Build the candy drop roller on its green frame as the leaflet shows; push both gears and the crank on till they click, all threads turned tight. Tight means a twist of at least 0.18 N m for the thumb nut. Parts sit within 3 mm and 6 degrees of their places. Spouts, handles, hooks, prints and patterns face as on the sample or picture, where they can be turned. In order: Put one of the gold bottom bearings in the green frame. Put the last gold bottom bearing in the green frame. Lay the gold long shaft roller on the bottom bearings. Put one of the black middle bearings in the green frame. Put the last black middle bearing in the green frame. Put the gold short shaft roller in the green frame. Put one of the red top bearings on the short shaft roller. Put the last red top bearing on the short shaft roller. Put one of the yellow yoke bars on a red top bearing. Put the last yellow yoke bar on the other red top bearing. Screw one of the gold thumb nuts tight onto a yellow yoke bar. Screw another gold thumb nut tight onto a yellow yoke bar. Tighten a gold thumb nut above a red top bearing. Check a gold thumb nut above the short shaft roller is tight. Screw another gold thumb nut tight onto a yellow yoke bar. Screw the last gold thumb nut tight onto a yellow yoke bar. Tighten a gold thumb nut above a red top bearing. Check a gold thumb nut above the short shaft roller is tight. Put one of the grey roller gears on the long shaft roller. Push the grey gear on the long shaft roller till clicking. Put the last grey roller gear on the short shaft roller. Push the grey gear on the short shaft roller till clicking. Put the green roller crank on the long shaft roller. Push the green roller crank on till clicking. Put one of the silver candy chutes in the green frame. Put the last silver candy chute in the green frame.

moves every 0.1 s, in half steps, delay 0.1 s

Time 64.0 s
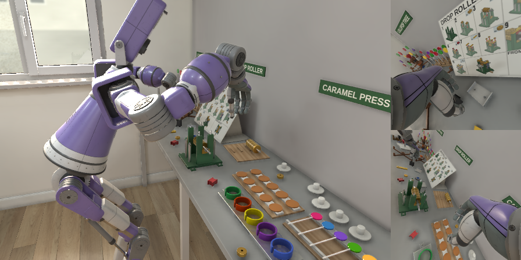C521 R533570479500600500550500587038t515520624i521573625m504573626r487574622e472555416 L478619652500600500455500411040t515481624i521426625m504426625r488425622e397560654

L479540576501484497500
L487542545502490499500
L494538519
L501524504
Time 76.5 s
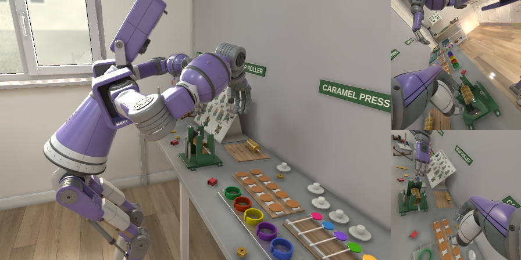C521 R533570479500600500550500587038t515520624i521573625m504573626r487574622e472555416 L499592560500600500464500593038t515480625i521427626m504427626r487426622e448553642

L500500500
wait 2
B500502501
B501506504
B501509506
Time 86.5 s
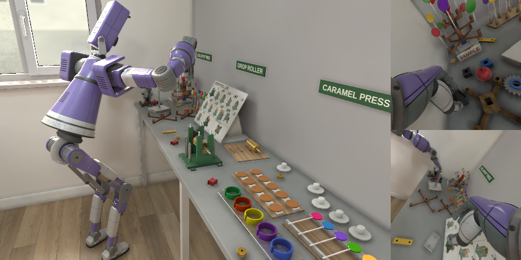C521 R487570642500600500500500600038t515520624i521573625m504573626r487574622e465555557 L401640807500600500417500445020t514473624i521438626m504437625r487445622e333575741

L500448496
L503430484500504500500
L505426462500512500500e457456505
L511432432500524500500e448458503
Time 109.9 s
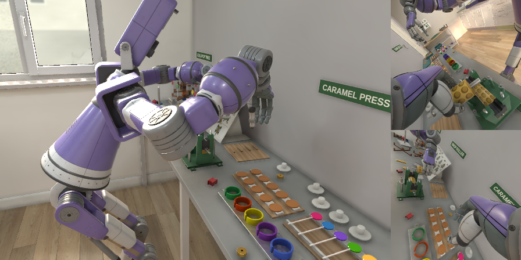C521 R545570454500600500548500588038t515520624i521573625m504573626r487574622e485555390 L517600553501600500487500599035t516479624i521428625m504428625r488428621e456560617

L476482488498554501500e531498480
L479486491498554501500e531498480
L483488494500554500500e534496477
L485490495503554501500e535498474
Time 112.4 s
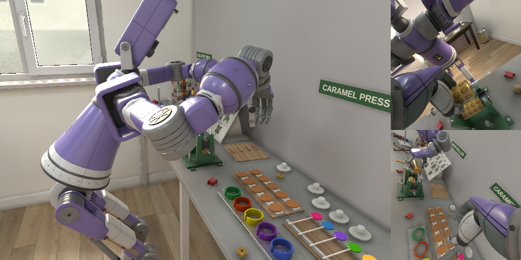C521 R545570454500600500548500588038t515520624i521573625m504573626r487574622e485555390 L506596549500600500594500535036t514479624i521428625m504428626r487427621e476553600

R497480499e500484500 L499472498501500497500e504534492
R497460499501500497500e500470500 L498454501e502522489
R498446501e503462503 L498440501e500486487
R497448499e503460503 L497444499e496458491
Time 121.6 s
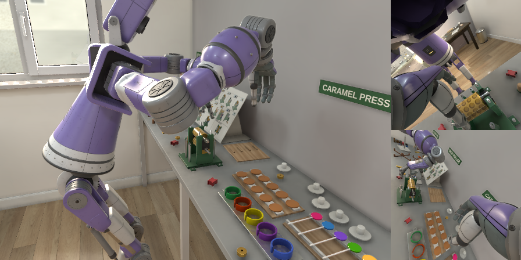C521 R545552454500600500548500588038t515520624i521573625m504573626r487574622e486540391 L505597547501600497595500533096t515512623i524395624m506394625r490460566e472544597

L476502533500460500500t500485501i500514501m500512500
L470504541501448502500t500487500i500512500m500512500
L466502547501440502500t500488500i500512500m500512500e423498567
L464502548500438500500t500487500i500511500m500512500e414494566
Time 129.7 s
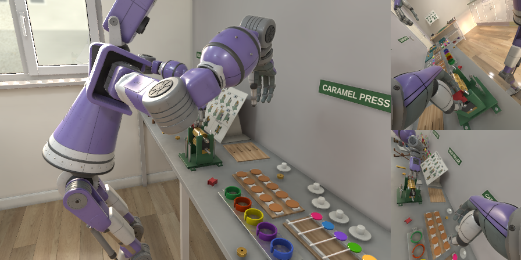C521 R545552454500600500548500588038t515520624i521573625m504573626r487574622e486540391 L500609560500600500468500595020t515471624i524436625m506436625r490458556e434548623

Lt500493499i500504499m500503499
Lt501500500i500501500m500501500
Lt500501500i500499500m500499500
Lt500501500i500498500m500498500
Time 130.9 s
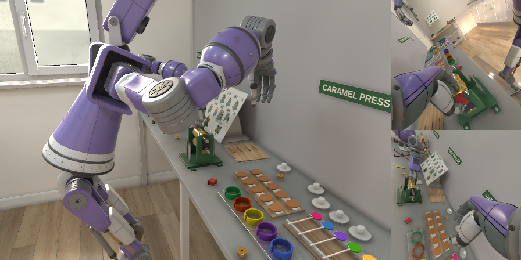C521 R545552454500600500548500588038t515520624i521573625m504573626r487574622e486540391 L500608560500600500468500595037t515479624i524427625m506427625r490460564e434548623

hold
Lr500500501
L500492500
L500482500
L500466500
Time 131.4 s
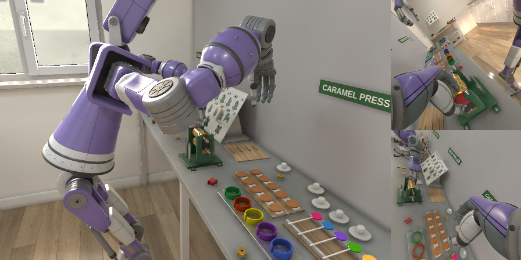C521 R545552454500600500548500588038t515520624i521573625m504573626r487574622e486540391 L500607560500600500468500595037t515479624i524427625m506427625r490460566e434548623

L500456500
L500454500e499476503
L500462500
L500476500
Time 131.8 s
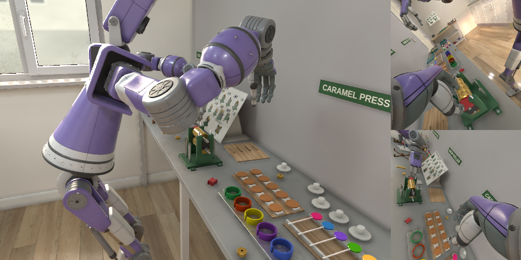C521 R545553454500600500548500588038t515520624i521573625m504573626r487574622e486540391 L500599560500600500468500595037t515479624i524427625m506427625r490460566e433544623

hold
hold
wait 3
Rt500497501i500505501m500502500r501499499
Rt499487502i501516502m501510501r501487493
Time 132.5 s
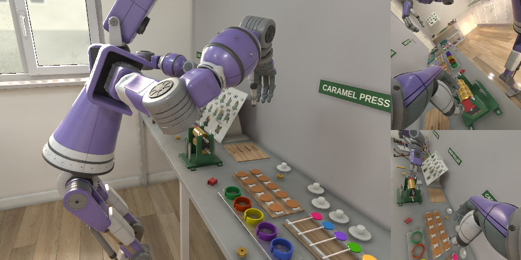C521 R545552454500600500548500588038t515520624i521573625m504573626r487574622e486541391 L500597560500600500468500595037t515479624i524427625m506427625r490460566e433543623

Rt500476500i502522501m502521501r502472477
Rt500474498i502525498m502527500r502470458
Rt500481497i502517497m502522499r500483456
Rr500496472
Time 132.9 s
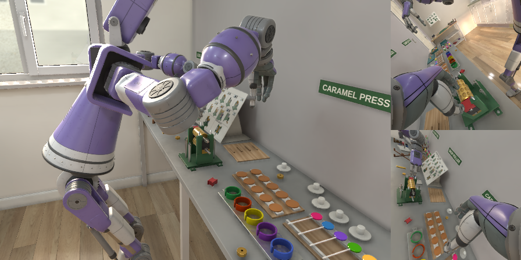C521 R545552454500600500548500588083t515498625i523597627m505594627r489545597e486541391 L500597560500600500468500595037t515479624i524427625m506427625r490460566e433543623

Rr501499490
Rr501500495
R498502501500498500500t500502501i500497501m500498500r501500497 L499498503
R493518509500492500500t500507501i500491501m500492499 L496486517500494500500
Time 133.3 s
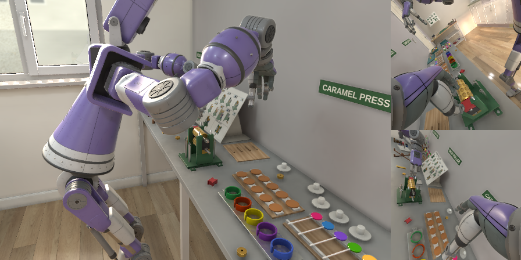C521 R545552454500600500548500588096t515488623i524605624m506606626r490540568e486541391 L500597560500600500468500595037t515479624i524427625m506427625r490460566e433543623

R486538520500482500500t500512501i500488500m500489499 L490472536502484499500
R477564534500466500500t500513501i500490500m500489500 L482452560502472499500
R466584545500454500500i500490499m500487500 L476436579500464500500
R459600551500448500500i500488500m500488500 L473426593500458500500
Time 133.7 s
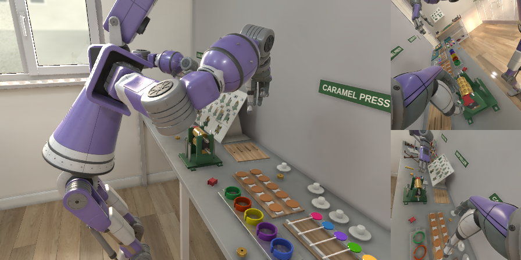C521 R543560457500600500537500593079t515499626i524592625m506595625r490540566e485541391 L498592567500600500458500591037t515479624i524427625m506427625r490460566e426541625

R459604556500446500500t500503498i500488500m500488500 L473422598500456500500
R460610558500444500500t500508499i500489500m500488500 L472418602500452500500
R461606555500444500500t500510500i500495500m500495500 L471420600501454502500
R457610557501442502500t500511500i500496500m500495500 L470418603501454502500
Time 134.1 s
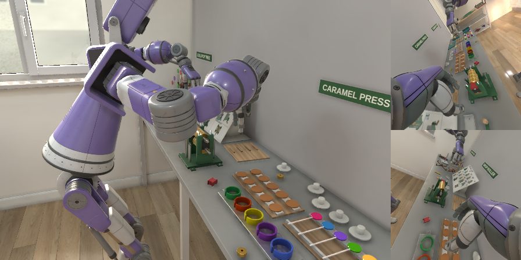C521 R535581468500600500500500600056t515507624i524578625m506579625r490540566e488547393 L493576587501600500432501573037t515479624i524427625m506427625r490460566e408538626

R457608557500444500500t500502500m500498500 L471420600500454500500
R457610557500444500500t501506499i500494499m500494499r500500498 L474424595500456500500
R459606556500444500500t500503500i500499500m500499500r500500499 L476434584501462502500
R458610559500442500500t500504500i500499500m500499500e533568565 L482448566501470502500
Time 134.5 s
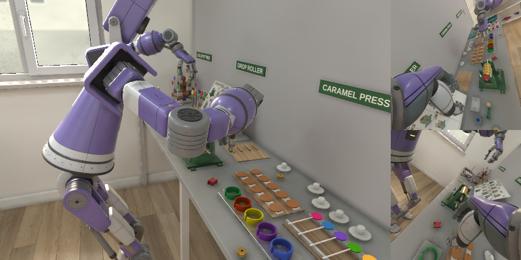C521 R526603480500600500460500592043t515516624i524573625m506574625r490540566e495560401 L487560607501600500412501548037t515479624i524427625m506427625r490460566e398536625

R461604555500446500500t500510499i499497500m500497500r500500498 L488466543500480500500
R468596546500454500500t500501500i500502500m500501500r500500501 L495482521502490499500
R472586534500466500500
R485566518499480498500
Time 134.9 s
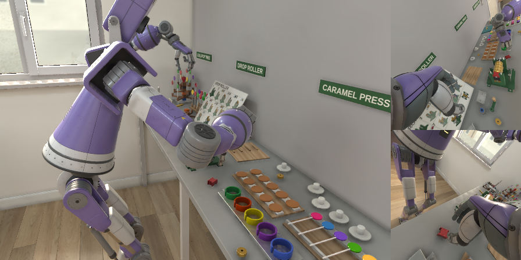C521 R518625491499600500429500570033t515523624i523571625m506572625r490540564e501573414 L484552617500600500406500533037t515479624i524427625m506427625r490460566e396535625

R492548507
R499526503
hold
hold
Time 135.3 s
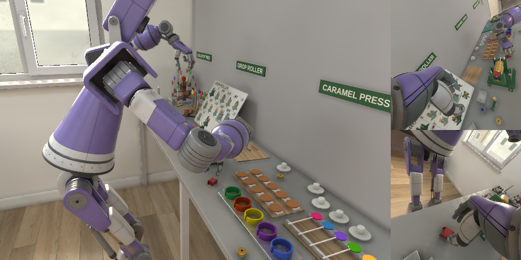C521 R516635494500600499423500564039t515520624i524574625m506574625r490540566e501579419 L484551617500600501406500533037t515479624i524427625m506427625r490460566e396535625

hold
R504520500
R508540499502502499500
R506548500
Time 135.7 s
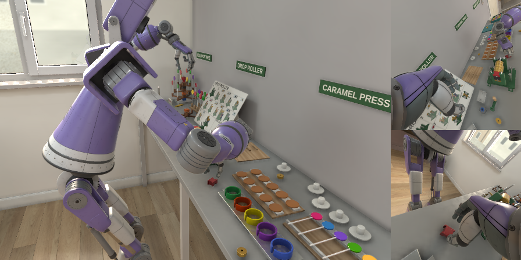C521 R517638494500600500423500564039t515520624i524574625m506574625r490540566e501579419 L484552617500600501406500533037t515479624i524427625m506427625r490460566e396535625

R503536501
R500522500
hold
hold
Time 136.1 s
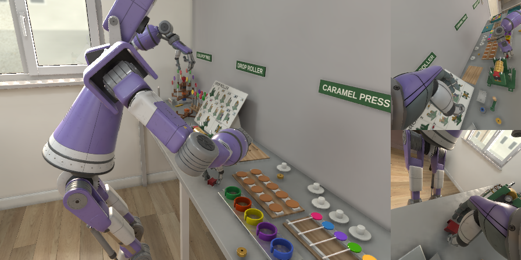C521 R517644494500600500424500565039t515520624i524574625m506574625r490540566e500582421 L484552617500600501406500533037t515479624i524427625m506427625r490460566e396535625

R500500500
Rt500502500i500498500m500498500
Rt500505500i500495500m500496500
Rm500496500
Rt500504500i500495500m500496500
Rt500504500i500496500m500496500
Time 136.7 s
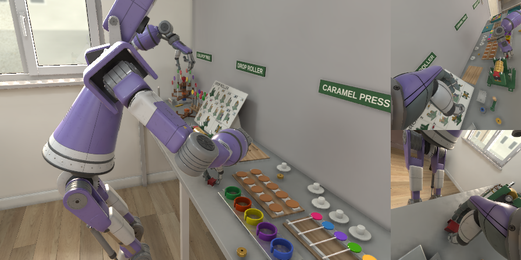C521 R517645494500600500424500565032t515524624i524570625m506571625r490540566e500582420 L484552617500600501406500533037t515479624i524427625m506427625r490460566e396535625

Ri500496500m500496500
Rt500504500i500495500m500496500
Rt500504500i500495500m500496500
Rt500499500i499500500m500495500
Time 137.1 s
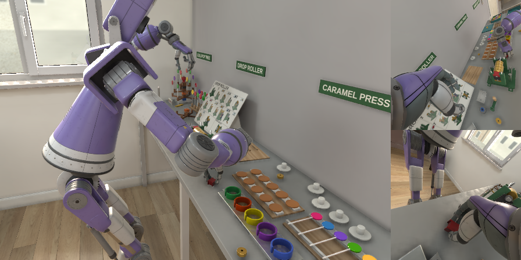C521 R517644494500600500424500564023t515527624i524566625m506566625r490540566e500582420 L484552617500600501406500533037t515479624i524427625m506427625r490460566e396535625

Rt500505499i499498499m500499499
Rt501511497i499496498m500497498r500500497
Rt501516495i500494498m500496497
Rt501514496m500495498r500500497
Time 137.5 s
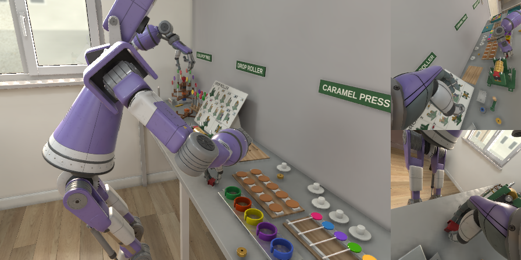C521 R517644494501600500424500564021t515528624i523564625m506565625r490540565e500582420 L484552617500600501406500533037t515479624i524427625m506427625r490460566e396535625

Ri499493498m499494498r500500497
Rr500500497
Rr500500497
hold
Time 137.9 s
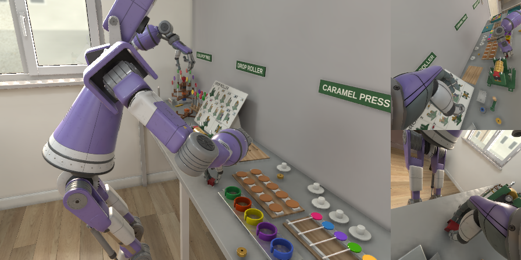C521 R517645494500600500424500565020t515529624i523565625m506565625r490540561e500582420 L484552617500600501406500533037t515479624i524427625m506427625r490460566e396535625

R500496500r500501497
R500480500
R501458502
R500434506500504500500r500501498
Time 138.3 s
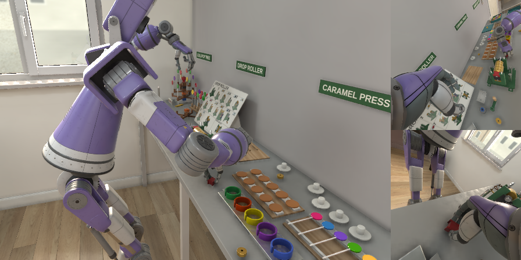C521 R517643494500600500424500564020t515529624i523565625m506565625r490541558e500582420 L484552617500600501406500533037t515479624i524427625m506427625r490460566e396535625

R497418514501506502500e515470490
R494408534501512502500e520472501
R490406553500520500500e523478515
R486406571500526500500e525484527
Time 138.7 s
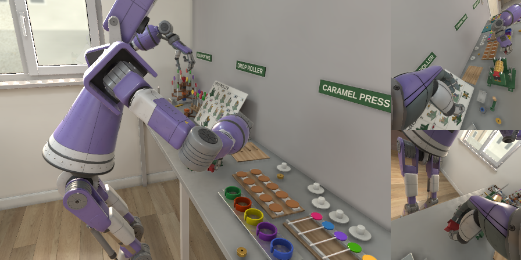C521 R517628497500600501427500568020t515529624i523565625m506565625r490542556e503577419 L484552617500600501406500533037t515479624i524427625m506427625r490460566e396535625

R483410579501530502500
R483418579501530502500
R486426576500528500500
R486436571500526500500
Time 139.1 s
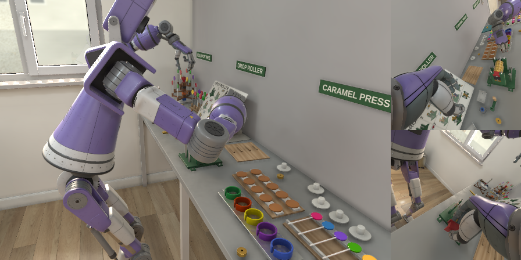C521 R514610512500600500441500581020t515529624i523565625m506565625r490542556e508574426 L484552617500600501406500533037t515479624i524427625m506427625r490460566e396535625

R487450569501526502500
R486474571503528501500
R486498571502528499500
R490522548500518500500
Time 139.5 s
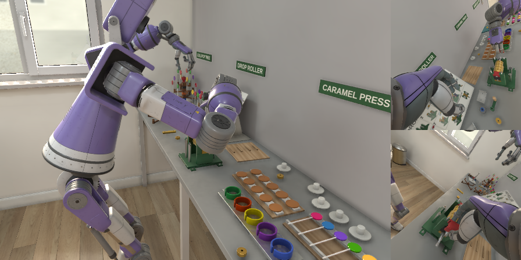C521 R511599527500600500458500591020t515529624i523565625m506565625r490542556e513573437 L484552617500600501406500533037t515479624i524427625m506427625r490460566e396535625

R496532523
R499526503 L500500500
hold
hold
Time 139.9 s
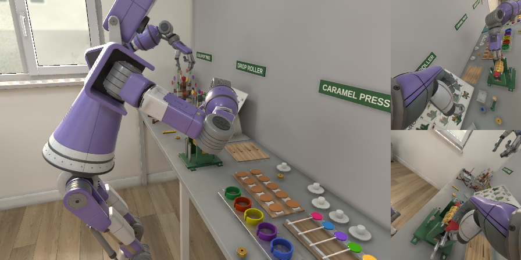C521 R510604533500600500465500594020t515529624i523565625m506565625r490542556e513576441 L484552617500600501406500533037t515479624i524427625m506427625r490460566e396535625

hold
R500500500
R500504500
R500508500
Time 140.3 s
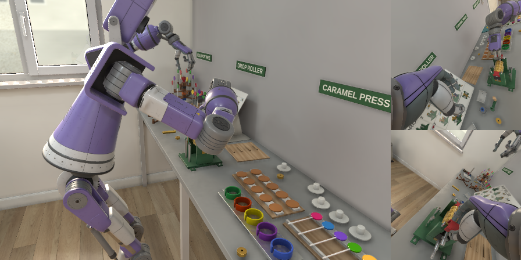C521 R510604533500600500465500594020t515529624i523565625m506565625r490542556e513576441 L484552617500600501406500533037t515479624i524427625m506427625r490460566e396535625

R501512502
R501512502
R500510500
R500510500
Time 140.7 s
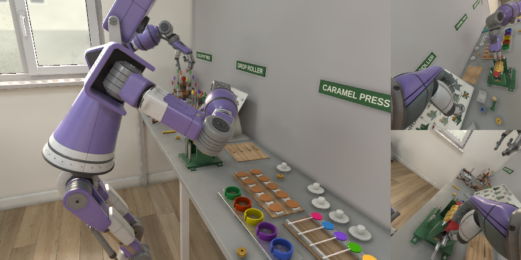C521 R510607534500600500465500594020t515529624i523565625m506565625r490542556e513577441 L484552617500600501406500533037t515479624i524427625m506427625r490460566e396535625

R500510500
R500510500
R500506500
hold
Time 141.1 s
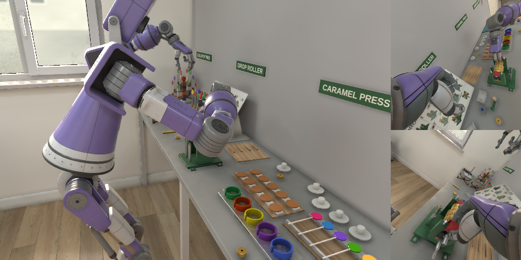C521 R510608534500600501465500594020t515529624i523565625m506565625r490542556e512578441 L484552617500600501406500533037t515479624i524427625m506427625r490460566e396535625

hold
hold
Rt500509498i500494499m500495499r500501500
Rt500503500i500498500m500498500
Rt500499500i500501500m500501500r500499500
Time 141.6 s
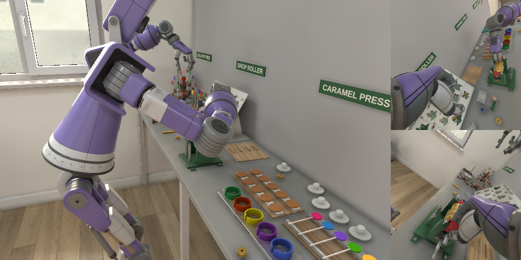C521 R510609534500600500465500594020t515529624i523565625m506565625r490542556e512578441 L484552617500600501406500533037t515479624i524427625m506427625r490460566e396535625

Ri500502500m500502500r500499500
Rt500499500i500503500m500503500
Rt500498500i500503500m500503500
Rt500494500i500506500m500506500r500500502
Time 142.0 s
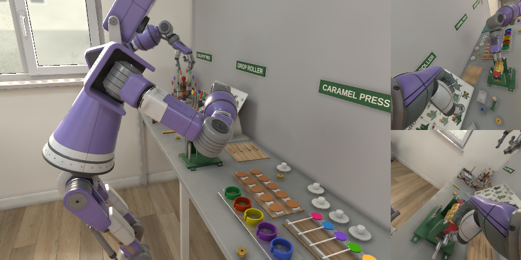C521 R510609534500600500465500594024t515528624i523567625m506567625r490542556e512578441 L484552617500600501406500533037t515479624i524427625m506427625r490460566e396535625

Rt500494500m500507500r500499505
Rm500505500r500498507
Rr500499506
Ri500501500r500500505
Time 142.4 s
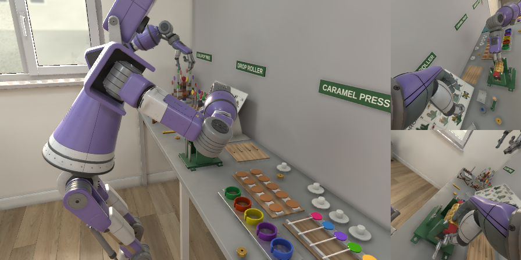C521 R510609534500600500465500594036t515522624i523572625m506573625r490541561e512578441 L484552617500600501406500533037t515479624i524427625m506427625r490460566e396535625

Rr500500503
R500498500
R500488500r500500501
R500474500m500499500
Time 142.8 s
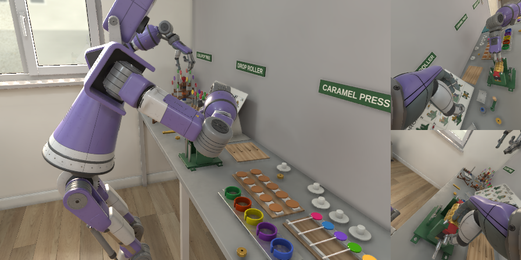C521 R510609534500600500465500594037t515521624i523573625m506574625r490540565e512578441 L484552617500600501406500533037t515479624i524427625m506427625r490460566e396535625

R500460500
R500452500
R500456500
R500470500
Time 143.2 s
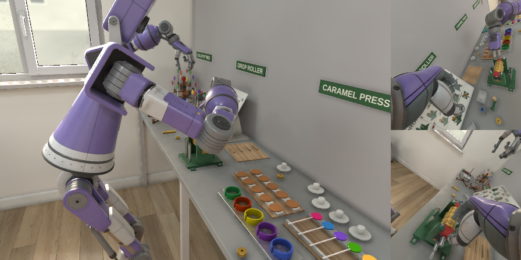C521 R510601534500600501465500594037t515521624i523573625m506573625r490540566e514575442 L484552617500600501406500533037t515479624i524427625m506427625r490460566e396535625

R500486500
R500494500
hold
hold
R507490485500504500500 L495516504500506500500i500501500m500501500
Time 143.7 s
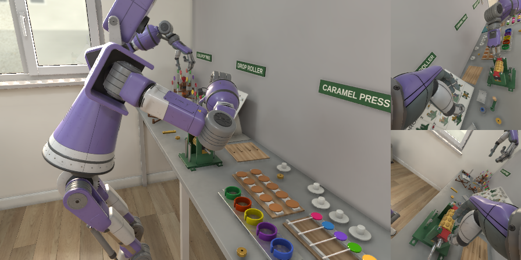C521 R510597534500600500465500594037t515521624i523573625m506573625r490540566e515573442 L484552617500600501406500533037t515479624i524427625m506427625r490460566e396535625

R516478464500512500500 L488538509500512500500
R530464438500520500500e495470436 L480566516498520501500
R537454418500526500500 L473584519498528501500
R545444404500530500500 L469602525500534500500
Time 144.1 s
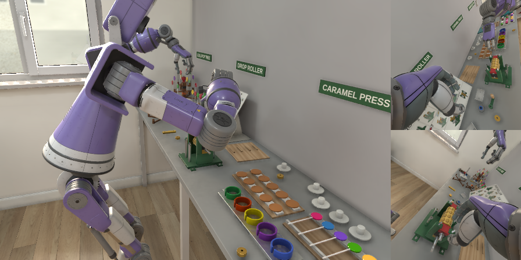C521 R513593527500600500472500596037t515521624i523573625m506573625r490540566e514570436 L482559619500600500409500541037t515479624i524427625m506428625r490460566e393537624

R548442399500532500500 L467610525500538500500
R548442399498532501500 L467612525500538500500
R550440394498532501500 L467614527500538500500
R547442397498532501500 L467610527500536500500
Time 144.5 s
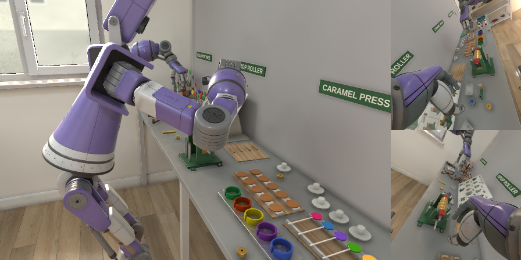C521 R522582507501600501494499600037t515521624i523573625m506573625r490540566e508561417 L476581624500600500422500562036t515479624i524428625m506428625r490460566e389539623

R549440396500532500500 L465612526500538500500
R548442399500532500500 L465612526500538500500
R549440398500532500500 L467614527502538499500
R551440396498532501500 L467614527502538499500e543514512
